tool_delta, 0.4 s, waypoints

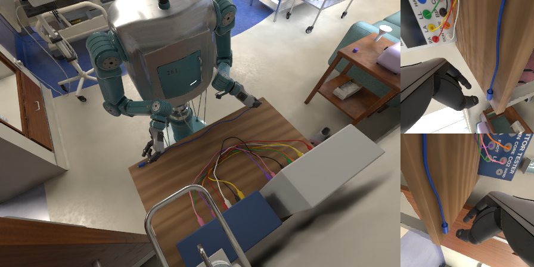R -253 727 310, -70 58 -42, 51 0 -86, 10, tips 15 29 124, 15 65 125, 6 43 74. L 258 726 609, 71 57 42, -51 0 86, 11, tips 15 -29 125, 15 -65 125, 6 -44 75. Base. Camera 1582, -3 86 51, 100 3 0

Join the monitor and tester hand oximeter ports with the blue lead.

R522495545499500499499t500500500i500500500m500500499 L524505547500501500499t500500500i500500500m500500500
